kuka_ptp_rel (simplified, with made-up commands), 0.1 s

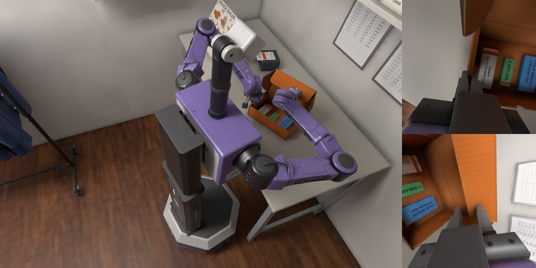R joints 85 30 95 121 -117 -96 17, 528 9 200, 80 21 -57, 55 15 82, 34. L joints 117 47 53 134 -87 -82 127, 427 165 71, 36 9 -93, 25 -97 0, 9. Torso joints 700. Base. Camera -308 -458 1086, 30 48 -82, 86 -52 1

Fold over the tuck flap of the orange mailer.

R: PTP_REL {A1 0.00, A2 -0.36, A3 -0.21, A4 -0.69, A5 -0.31, A6 0.48, A7 -0.23}
R: GRIP(33.9)
L: GRIP(7.6)
